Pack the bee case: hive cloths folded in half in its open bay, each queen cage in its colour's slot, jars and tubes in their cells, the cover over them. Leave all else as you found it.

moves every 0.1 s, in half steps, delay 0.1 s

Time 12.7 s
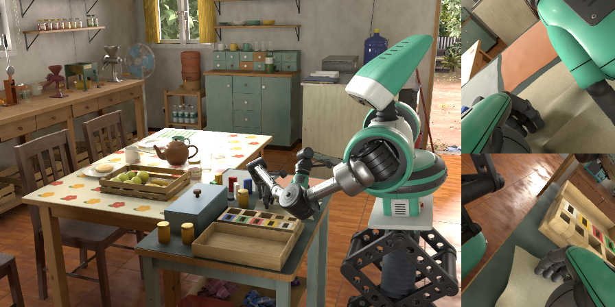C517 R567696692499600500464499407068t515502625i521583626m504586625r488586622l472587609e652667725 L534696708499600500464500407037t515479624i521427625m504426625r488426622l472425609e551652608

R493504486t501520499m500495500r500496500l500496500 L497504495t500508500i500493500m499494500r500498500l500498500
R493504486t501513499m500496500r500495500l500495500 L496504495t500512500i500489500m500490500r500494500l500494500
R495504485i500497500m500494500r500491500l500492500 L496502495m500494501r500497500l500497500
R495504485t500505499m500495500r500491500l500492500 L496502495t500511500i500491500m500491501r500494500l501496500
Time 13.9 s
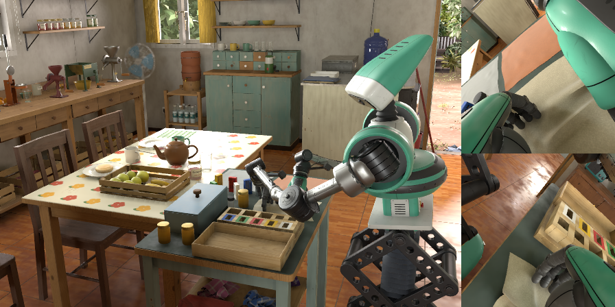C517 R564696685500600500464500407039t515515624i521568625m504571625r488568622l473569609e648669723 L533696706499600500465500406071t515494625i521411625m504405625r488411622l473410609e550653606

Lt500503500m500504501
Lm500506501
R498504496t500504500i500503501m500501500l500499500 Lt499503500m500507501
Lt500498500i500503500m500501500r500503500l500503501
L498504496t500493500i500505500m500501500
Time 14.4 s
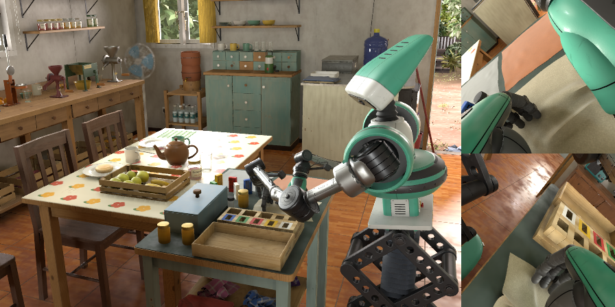C517 R564696684500600500464500407038t515516624i521568625m504570625r488566622l473568609e648669723 L533696706500600500464500407073t515496624i521411625m504405625r487411622l472409608e550653606

Rt500501500i500507501m500504501r499504501l500504501 Lt500494500i500503500m500502500r500502500l500502501
Rt500494500i501515501m500512501r499513501l499514501 Lt500499500i500498500m500504500r500498500l500498500
Rt500488500i501522501m500518501r500519501l499521499 Lt500503500i500495500m500505500r500496500
Rt500487500i500522500m500519500l500520497 Lt500504500i500495500r500496500l500497499
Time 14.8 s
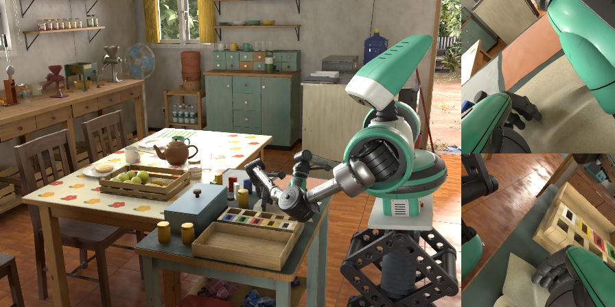C517 R564696684500600500464500407044t515514625i521572625m504575625r487574623l472577611e648669723 L533696705500600500465500406069t515494624i521414625m504405625r488412622l472410609e550653606

Ri500521499m500517499r500513499 Lt500504500m500505500
Ri500518498m500513499r500508499 Lt500504500m500505500
Ri500514499m500510500 Lm500505501
Rt500498500i500509499m500508500r500504499l500501500 Lt500505500i500498501r500498500l500498499
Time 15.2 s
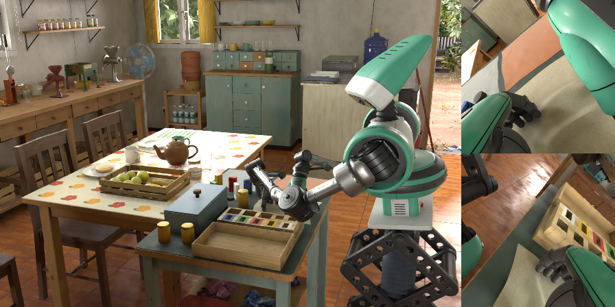C517 R564696684500600500464500407076t515503625i521595624m504593624r487590622l472593608e648669723 L533696705500600500465500406072t515496625i521410625m504408625r487409622l472408608e550653606

Rt500496500i500500501m500508500r500504500l500503499 Lt500505499i500498500m500503500
Ri500496501m500509500r500504500 Lt500503500i500498500m500502500r500497500l500497499
Rt500492499i500498501m500510500r500506500l500504498 Li500498500m500501500l500496498
Rt500491499 Lm500500501r500498500
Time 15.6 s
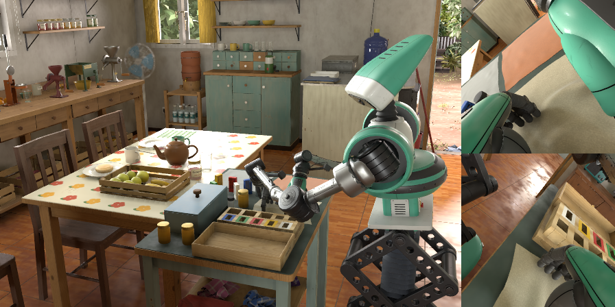C517 R564696684500600500464500407082t515501625i521597625m504599624r487595622l472594607e648669723 L533696705500600500465500406079t515501624i521408625m504407625r487407622l473408608e550653606

Rt500492499
Rt501494499i500501500m501506500r500502500l500504498 Lt500501500i500498500m500498501r500498500l499496498
Rt500498500i500503500m501508500r500503500l500506497 Lr500498500
Ri500504500r500503500 L499502498t500501500m500497500
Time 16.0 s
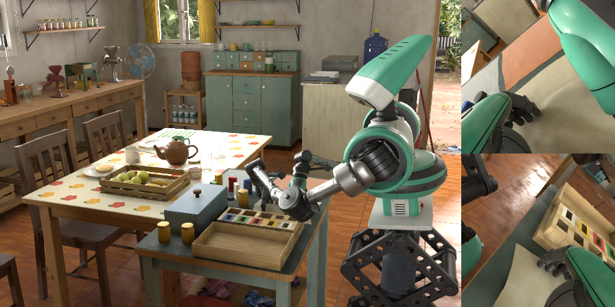C517 R564696684499600500464499407093t515492624i521599625m504601625r487599622l473596607e648669723 L533696705500600500465500406080t515501625i521405626m504407626r487405622l473408608e550653605

Rt500501501 Lm500497500
R501502497 L500502500m500496500
R501490497m500506500 L500490500
R501474497t500501500i500498500m500502500l499501500 L500474500m500496500
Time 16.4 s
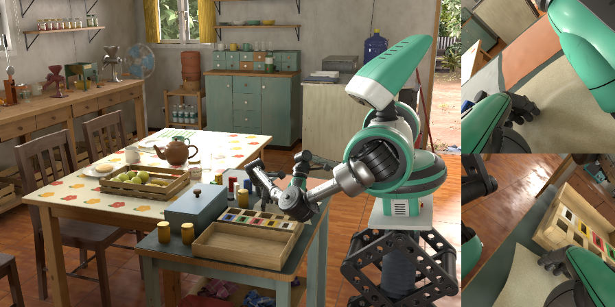C517 R564696684499600499464499407096t515492624i521603625m504605625r487601622l473600605e648669723 L532696705500600500465500406082t515502624i521404626m504406625r487404622l473407608e550653605

R500464500t500506501i500496501m500496500r500496500l499498501 L501464502m500499500
R501466502t500516503i500491502m500491501 L501466502m500501500
R503474507t500501500i500499500m500497500r500499500l501500500 L503472501
R507480514t500498499r501500500l500501500 L504478505
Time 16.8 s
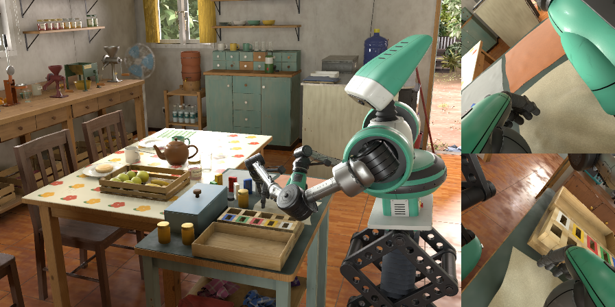C517 R564690684500600500465500407083t515501626i521596627m505601626r487598622l472598606e646668725 L532690705500600500465500406083t515502624i521404626m504403626r487404622l473407608e549651606

R509482522t500505500i500498500m500498500r500501500 L505482506
R511484528t500498499i500499500m499496500r500499500l500499501 L506484508
R512488534i500500499m499500500 L507488510
R514492538t500504500i500497500m500498500r500498500l500498501 L508490512
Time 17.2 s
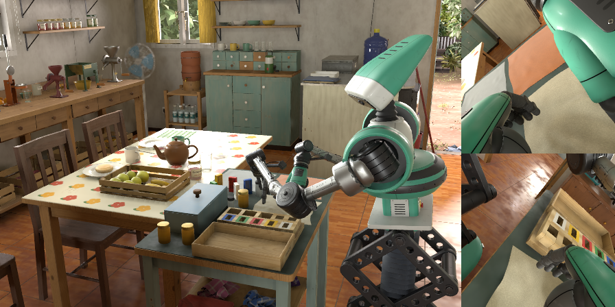C517 R566686689500600500464500407082t515501625i521596626m504599625r488598622l472599605e648666727 L534686707500600500465500406083t515502624i521404626m504404626r487404622l473407608e549649607

R514494538t500498499i500501499m500499500r500499500e517492507 L508494512
R514496538t500503500i500498500r500499500 L508496512
R510498526t500512500i500493500m500496500r500499500
Rt500498500i501500500m500497500
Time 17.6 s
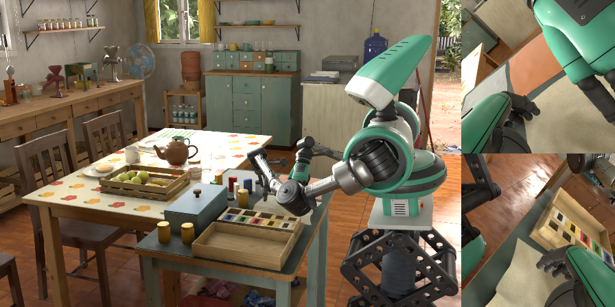C517 R569685697500600500464500407081t515500625i521595625m504598625r488597622l472597606e652665729 L535685709500600500465500406083t515502625i521404626m504404626r487404622l473407608e549649609

Ri500502500m500498500 L500500500
hold
hold
hold
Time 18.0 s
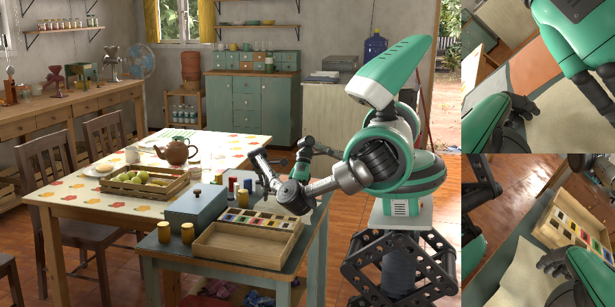C517 R569685697500600500464500407082t515499625i521596625m504596625r488596622l472597606e652664729 L535685709500600500465500406083t515502625i521404626m504404626r487404622l473407608e549649609

R499512498t500503500i500496500m500496500r500496500l500496502 L500510500t500496500i500504500m500504500r500504500l499500500
R497524495t500506500m500495500r500495500 L499522498t500493500i500507500m500507500l499503501
R498528492t500508500i500495500m500495500r500495500 L499530498t500497500i500501500m500500499r500505500l500501500
R498526492t500504500i500495500m500495500r500495500l501496501 L499528498t501487500i499506500m500503499r500506500l500501500
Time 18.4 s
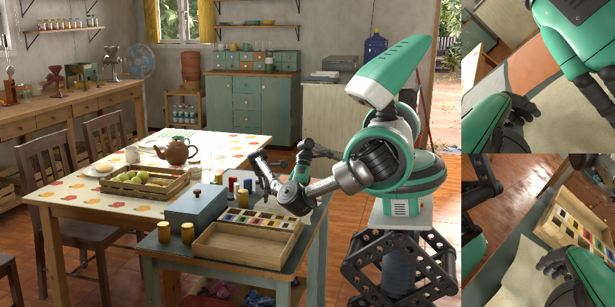C517 R568689697500600500464500407073t515504625i521592625m504591625r488592622l472593608e652665728 L535689709500600500465500406073t515497625i521409626m504409625r487408622l473412609e550650609

R499524494t500502500i500495500m500495500r500495500 L502524499t500497500i500503500m500504500r500504500l500501500
R499522494t500502500i500495500m500495500r500495500l500495501 L502522499t500497500r500505500
R499520494i500496500m500496500r500496500 L499520498t499500500i500504500m500505501r500504500
R499518494t500502500 L499518498t500495500i500502500m500501500
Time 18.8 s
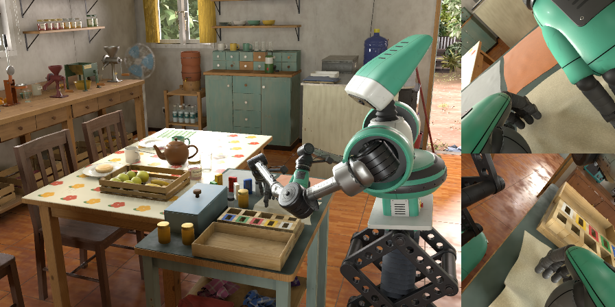C517 R568694695500600500464500407064t515506625i521585625m504586625r488586622l472588609e653666727 L535694709500600500465500406065t515492625i521413626m504413625r487414622l474416611e551651609

R498516496t500503500 L500514500t501480498i500509500m500504499
R499512498t500506500i500496500m500498500 L500512500t500499500i500501500m500501500
R500508500t500500499i501500500m500499500 L500508500t500505500m500502500
R500506500t500501500i500498500m500499500r500497500l500497500 L500506500
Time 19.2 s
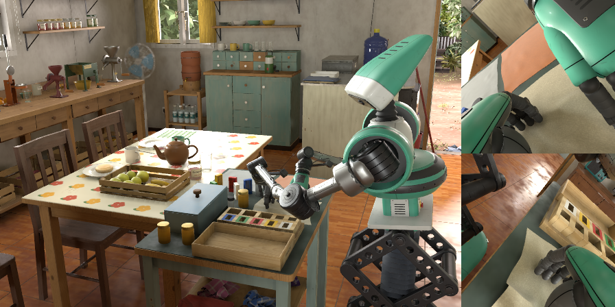C517 R568696695500600500464500407059t515509625i521583625m504584625r488585622l472587609e654667726 L535696709500600500465500407054t515485625i521418626m504415625r487415622l474416611e552652609

Rt500508500i500496500m500496500r500493500l500493500 Lt500507500
Rt500510500i500495500m500496500r500493500l500493500 Li500498500
Rt501513499i500494499m500495499 Lt500499500i500502500m500503500r500503500l499496499
Rt502524497i500488499m500492499r500497500l500498500 Lt500496500i500504500m500505500r500505500l499498499
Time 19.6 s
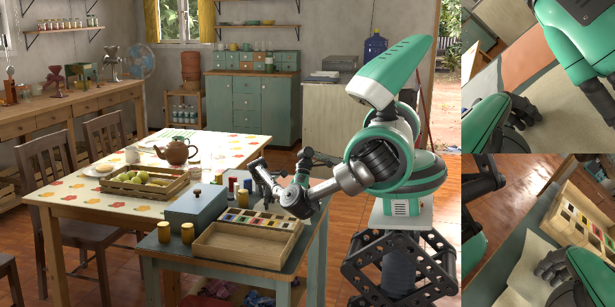C517 R568696695499600500464500407055t515511625i521580625m504582625r488578622l472580609e654667726 L535696709499600500465500407056t515488625i521417626m504416625r487416622l474416611e552652609

Rt503537491i499481497m500488498r500497500l500497500 Li500505500r500505500l499498499
Rt503537489i499481496m500488498r500495500l500495500 Lm500505500r500505500l499499499
Rt503527490i500480495m500487498r500491500l500491500 Lt500496500m500505500r500505500l499497498
Rt501513495i500485496m500489498r500489500l500490500 Li500505500m500505500r500505500l499497498
